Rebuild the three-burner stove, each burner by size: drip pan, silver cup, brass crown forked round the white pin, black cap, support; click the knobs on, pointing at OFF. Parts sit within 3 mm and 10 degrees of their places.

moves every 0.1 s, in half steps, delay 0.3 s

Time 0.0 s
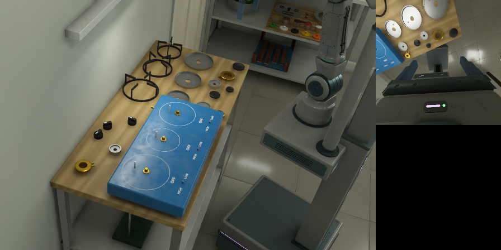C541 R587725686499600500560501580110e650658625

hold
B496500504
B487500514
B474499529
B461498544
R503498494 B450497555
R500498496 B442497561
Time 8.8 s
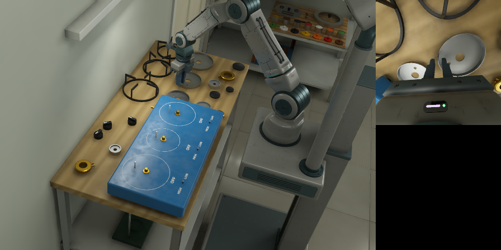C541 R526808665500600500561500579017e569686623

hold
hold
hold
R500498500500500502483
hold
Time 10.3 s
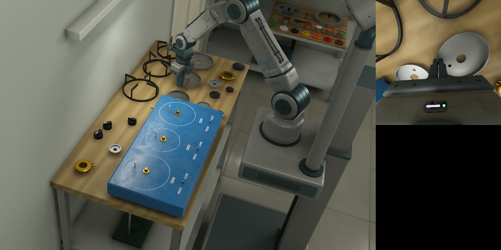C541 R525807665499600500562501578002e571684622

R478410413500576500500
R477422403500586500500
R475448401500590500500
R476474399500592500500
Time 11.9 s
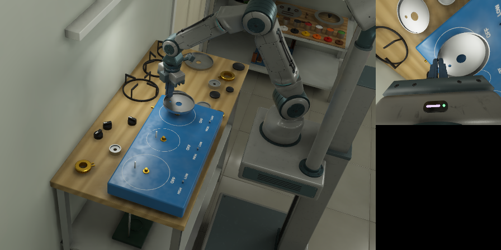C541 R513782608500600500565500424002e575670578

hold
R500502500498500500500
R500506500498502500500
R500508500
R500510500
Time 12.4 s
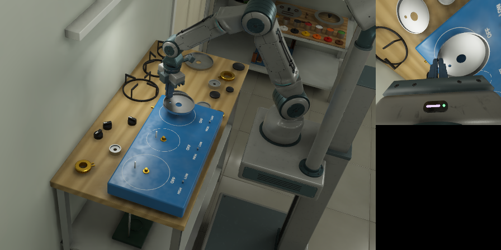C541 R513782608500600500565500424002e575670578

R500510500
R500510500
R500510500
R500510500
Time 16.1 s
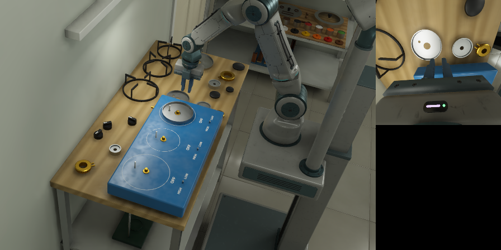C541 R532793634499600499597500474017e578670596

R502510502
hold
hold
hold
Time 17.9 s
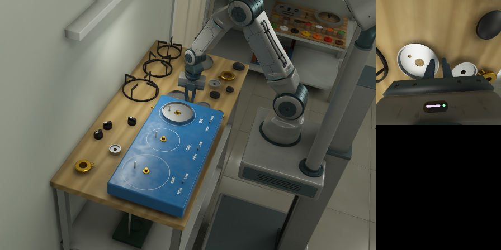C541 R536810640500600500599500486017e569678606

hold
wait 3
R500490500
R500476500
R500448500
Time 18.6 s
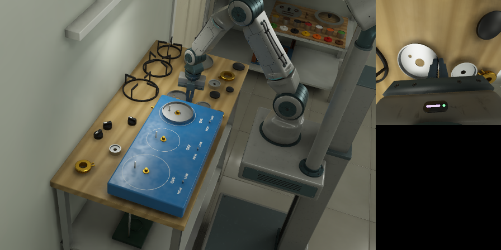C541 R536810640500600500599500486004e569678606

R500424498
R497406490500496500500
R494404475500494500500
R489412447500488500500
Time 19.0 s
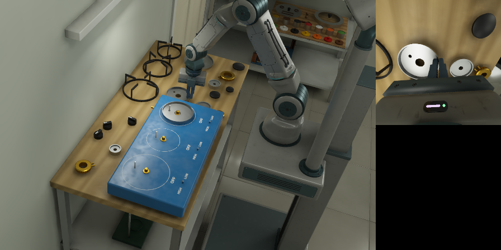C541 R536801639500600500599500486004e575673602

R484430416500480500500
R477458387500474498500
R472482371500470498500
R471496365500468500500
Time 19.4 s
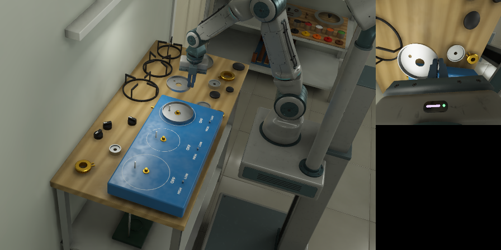C541 R534783629499600500600501495004e587665592

R473498363498466500500
R473500361498466500500
R471500361498468500500
R471500367500470502500
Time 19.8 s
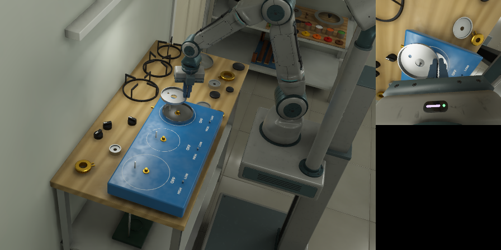C541 R529780602500600500598500518004e591663583

R474500377500472502500
R481504402498476500500
R487508430498482500500
R492512461
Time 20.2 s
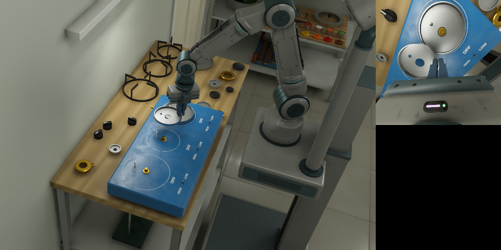C541 R523780574500600500592500539004e589663576

R496514483500496500500
R498510496
hold
hold
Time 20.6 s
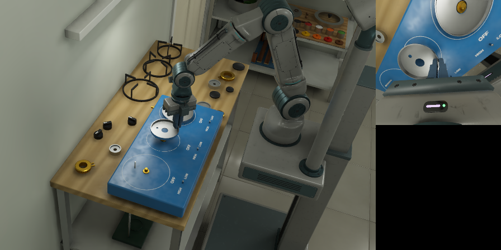C541 R522782564500600500589500546004e587665573

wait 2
R500502502
R500506500500502502500
R500508500
R500510500
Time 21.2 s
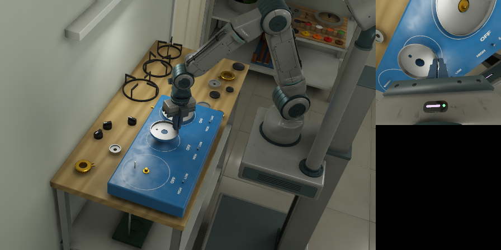C541 R522783564500600500588500547004e585665573

R500510500
R500510500
R500510500
R502510500
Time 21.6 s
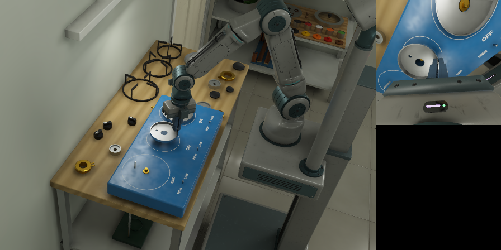C541 R521785564500600500589500546004e584666572

R500510500
R500510500
R500510500
R500510502
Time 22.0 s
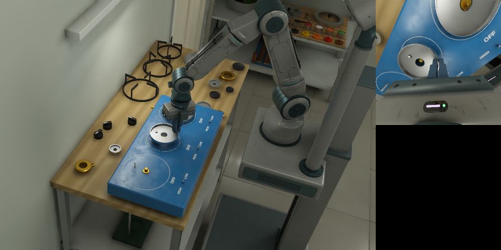C541 R522788564500600500589500546004e583666572

R500510502
R500510500
R500510500
R500510500
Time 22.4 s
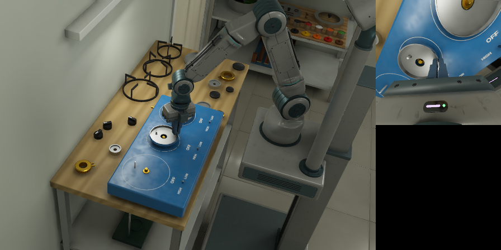C541 R522790564500600500589500546004e581667572

R500510500
R500508500
R500506500
hold
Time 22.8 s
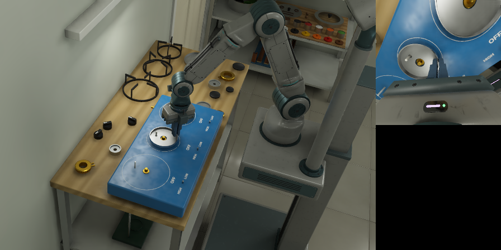C541 R521792564500600500589500546004e580668572

hold
R500500500500500500513
hold
hold
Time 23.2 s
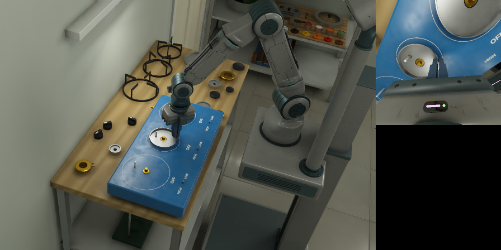C541 R521793564500600500589500546004e579668572

hold
R500498500
R502488502
R502478504500498500500
R506474517500494500500
R509474535500488500500
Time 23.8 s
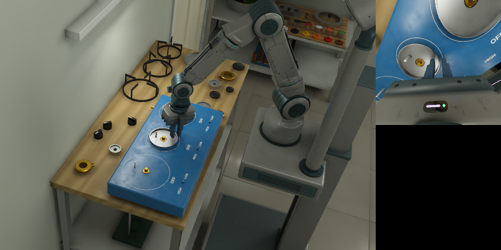C541 R521792564500600500589500546017e580668572

R518484566500478498500
R525494593500468498500
R531500616500458500500
R536500628500454500500
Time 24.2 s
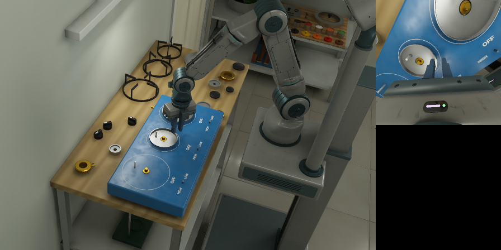C541 R523787569500600500586501552017e584665576

R537500634500452500500
R537500634500452498500
R535500634500450498500
R537500634500450500500
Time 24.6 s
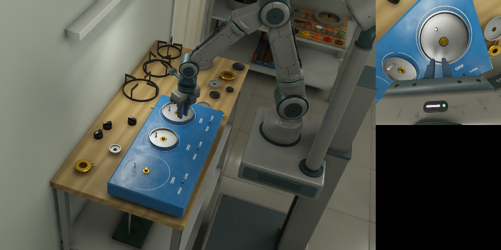C541 R528787590500600500570500572017e588664583

R537500636500452500500
R537500634502452500500
R537500634502450500500
R537500634502450500500
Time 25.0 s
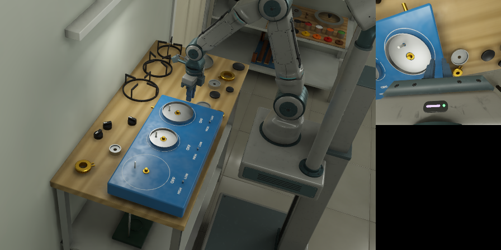C541 R536787621500600499537501593017e590664597

R537500634502452498500
R535500634500452498500
R535500634500452500500
R537502634500452500500
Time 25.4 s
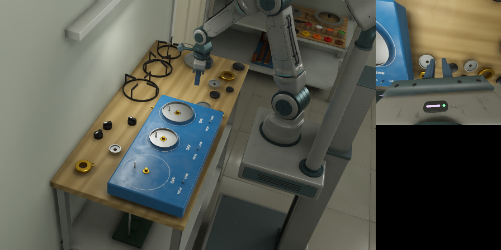C541 R544787649500600500503500600017e591667610

R537510632502452500500
R534520628502452500500
R531536614502458500500
R527550595502466500500
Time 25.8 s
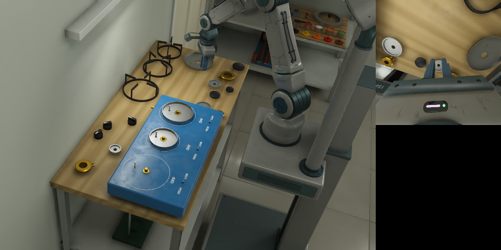C541 R551787677500600500470501595017e593674626

R516556562500476500500
R509552535500486500500
R503536514
R500518504
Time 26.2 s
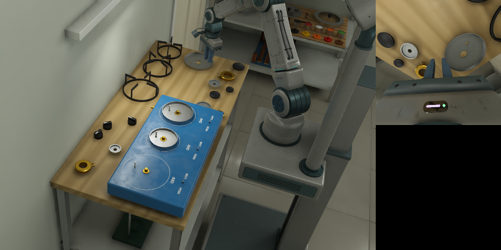C541 R557795700500600500445500583017e594685642

R500506500
hold
hold
hold
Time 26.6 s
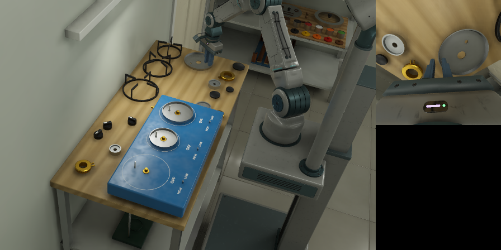C541 R557802703500600500441500581017e593688645

R500502500
R502508502500498500500
R504518504500496502500
R505526507
R504530504
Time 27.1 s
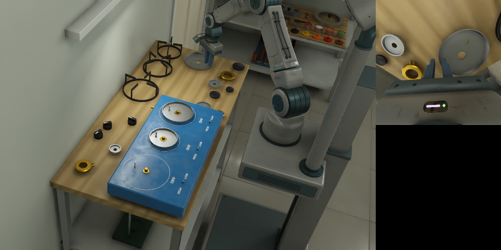C541 R557802703500600500441500581017e593688645

R500528502
R498522500
R500512500500498500500
hold
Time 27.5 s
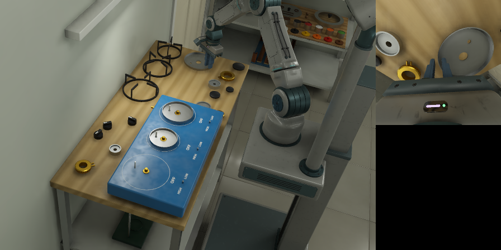C541 R558808704499600500440500580017e593691648

hold
hold
R500500500500500500483
hold
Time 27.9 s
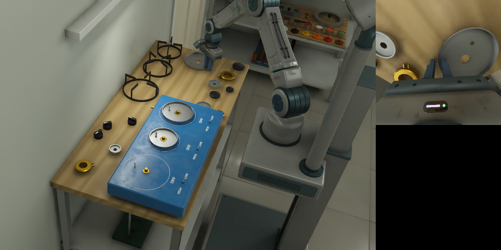C541 R558810704499600500439500579017e593692649

hold
hold
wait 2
R498492496
R497478492500502500500
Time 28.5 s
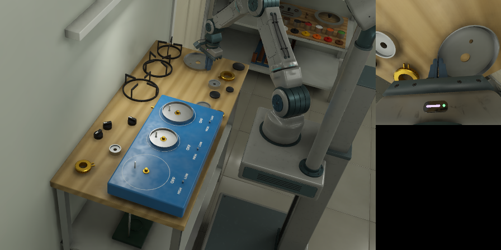C541 R558810704500600500439500580002e593692649

R491450473500504500500
R485424452500506500500
R473406421500508500500
R466402394500510500500
R460410376500512500500
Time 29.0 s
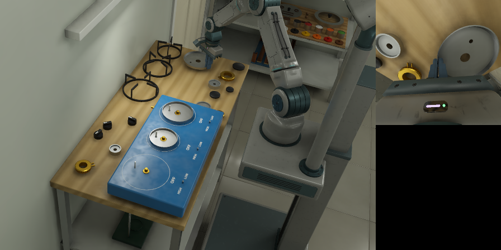C541 R557803700500600500441500581002e594686642

R459426367498514500500
R459456367498514500500
R459480367498514500500
R457494365500514500500
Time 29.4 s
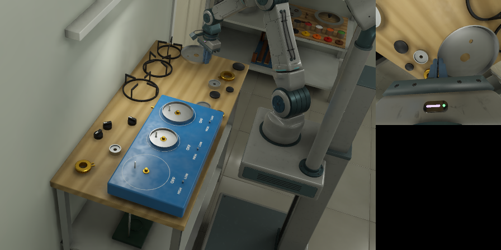C541 R550785678500600500447499585002e595671622

R457498365500514500500
R459500365500514500500
R459500367498514500500
R457500367498514502500
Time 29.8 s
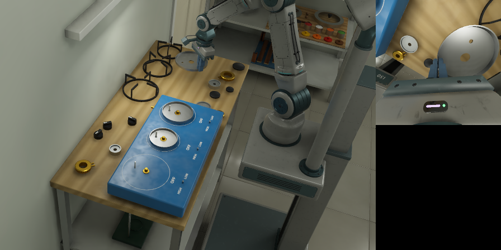C541 R542780650500600500456500590002e595665607

R457500367500514502500
R459498367500514500500
R459498367500514500500
R457500367500514500500
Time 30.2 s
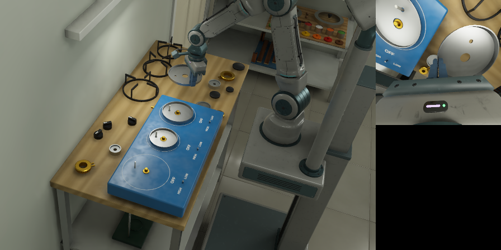C541 R534781622500600500466500594002e594663597

R457500367500514500500
R459500367500514500500
R459500367498514502500
R459498367498514502500
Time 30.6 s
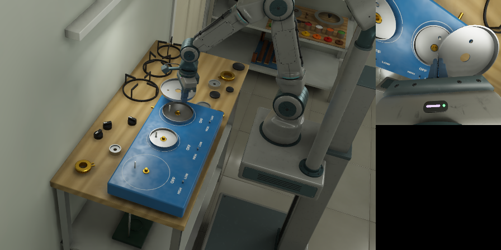C541 R526780598500600500474500597002e591663591

R457498367500516500500
R457500367500516500500
R459500367500514500500
R459500367500514502500
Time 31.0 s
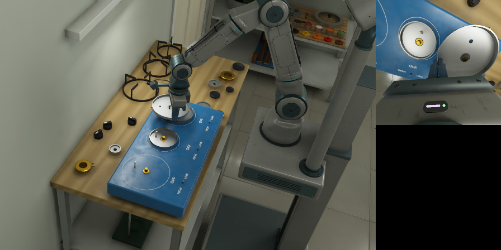C541 R517780567500600500485500599002e582667581

R459500367500514502500
R459500367500514502500
R458500369500514500500
R460500374500512500500
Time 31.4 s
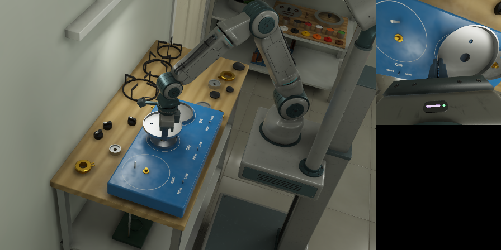C541 R510780542500600500495500600002e575671572

R463500384498512500500
R471504407498510502500
R480508436500508502500
R489512465
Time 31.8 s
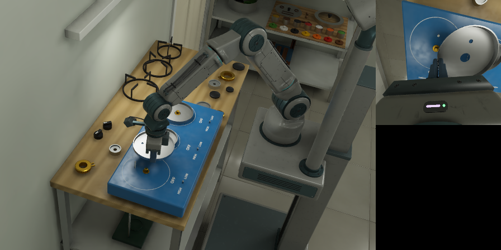C541 R501781512501600500505500600002e563683555

R495512485
hold
R500502502
hold
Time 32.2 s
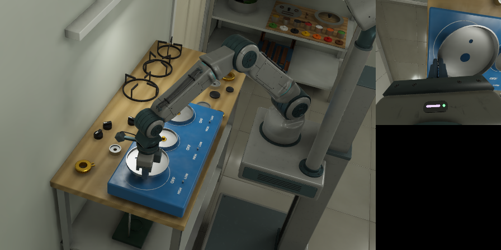C541 R497782500500600500510500599002e561688549

hold
R500500502
R498502502
R498506502500500498500
R500508500
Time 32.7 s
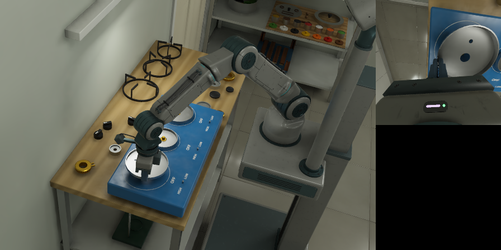C541 R497783499500600500510500599002e560689549

R500510500
R502510500
R500510502
R500510502
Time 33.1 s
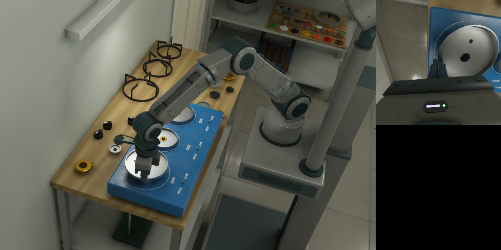C541 R497785500501600500510500599002e559690549

R500510500
R500510500
R500508500
R502508500
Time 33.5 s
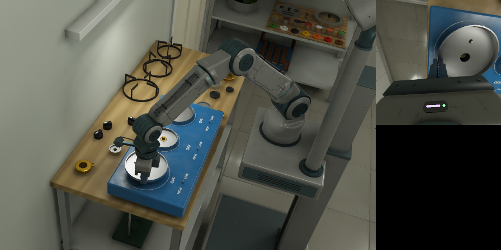C541 R497787500501600500510500599002e559691548

R502510500
R500510500
R500510502
R500508502
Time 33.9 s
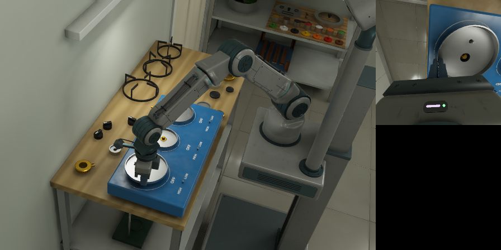C541 R497789500501600500510500599002e558691548

R502510502
R500510500
R500508500
hold
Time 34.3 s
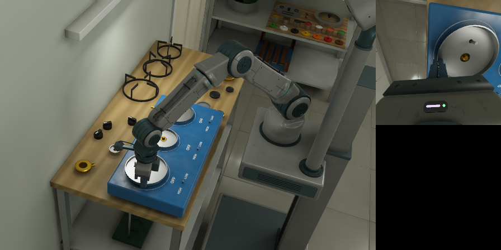C541 R497791500501600500510500599002e558692548

hold
hold
R502500500500500500515
hold
R500500500
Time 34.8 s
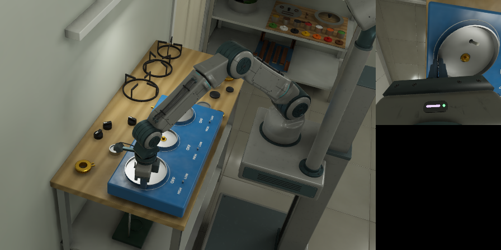C541 R497793500501600500510500599002e557692547

hold
R500494500
R500484502
R495466510
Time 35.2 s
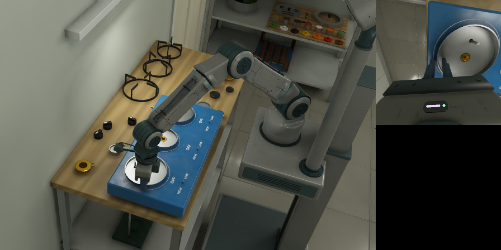C541 R497793500501600500510500599017e557692547

R488448523
R475446546
R461464573
R446486597
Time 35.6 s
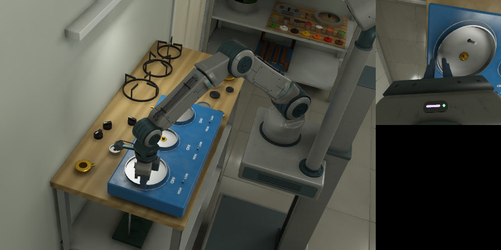C541 R496789500501600500510500599017e558691548

R439500613
R436514620e466516561
R434530624
R434548618
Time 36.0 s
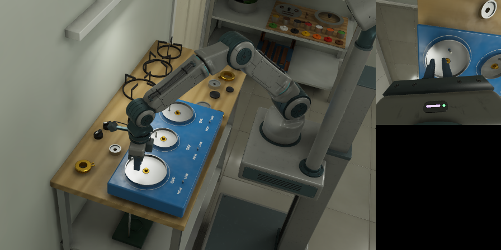C541 R487782517500600500510500599017e556689559

R441562607
R453566586
R468560561
R483544534
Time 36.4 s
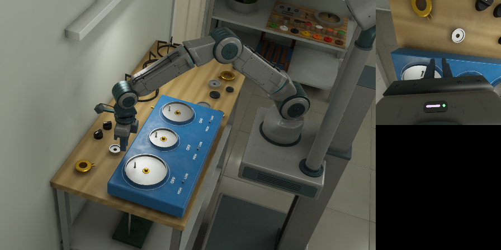C541 R473789541501600500510500599017e547696570

R493526513
hold
R502504500
hold
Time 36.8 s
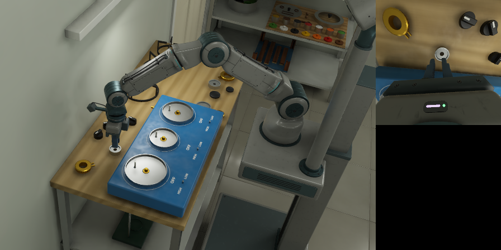C541 R467800552501600500510500599017e542703574

hold
hold
R500500500500500500538
hold
